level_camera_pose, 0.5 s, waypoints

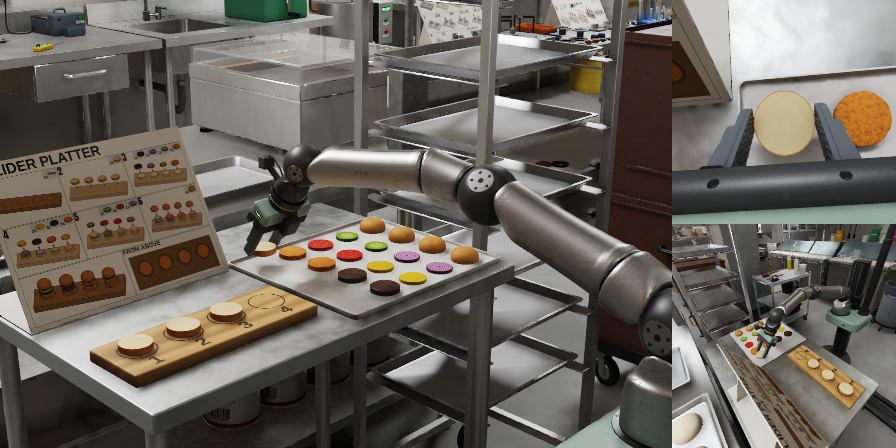R -146 676 1857, -39 83 40, 72 0 69, 52. Camera 725, 0 32 95, 100 0 0
R464669714461583540572500569052

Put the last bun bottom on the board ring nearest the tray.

R467667676460583540571500570052
